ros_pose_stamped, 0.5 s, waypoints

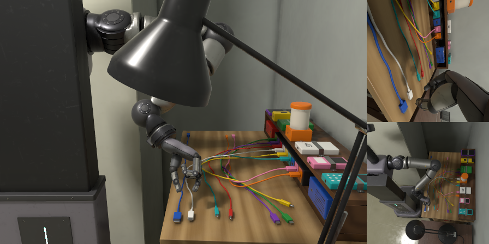R -186 -352 59, -55 0 -84, -4 -100 3, 13, tips 13 21 105, 13 57 105, 6 36 63, -9 34 55. Base. Camera -808 -349 392, 96 1 -28, 0 -100 -1
pose: {position: {x: -0.1857, y: -0.3516, z: 0.0592}, orientation: {x: 0.958, y: -0.025, z: -0.285, w: 0.009}}
gripper: {position: 0.0125}
thumb: {thumb_x: 0.0127, thumb_y: 0.0215, thumb_z: 0.1048}
index: {index_x: 0.0128, index_y: 0.0570, index_z: 0.1051}
middle: {middle_x: 0.0057, middle_y: 0.0361, middle_z: 0.0626}
ring: {ring_x: -0.0086, ring_y: 0.0339, ring_z: 0.0551}
base: {forward: 0.0000, left: 0.0000, turn_left: 0.000}

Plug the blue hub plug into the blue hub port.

pose: {position: {x: -0.2088, y: -0.3301, z: 0.0380}, orientation: {x: 0.951, y: 0.006, z: -0.308, w: 0.005}}
gripper: {position: 0.0129}
thumb: {thumb_x: 0.0126, thumb_y: 0.0216, thumb_z: 0.1048}
index: {index_x: 0.0127, index_y: 0.0570, index_z: 0.1050}
middle: {middle_x: 0.0057, middle_y: 0.0359, middle_z: 0.0619}
ring: {ring_x: -0.0086, ring_y: 0.0338, ring_z: 0.0552}
base: {forward: 0.0000, left: -0.0003, turn_left: 0.000}
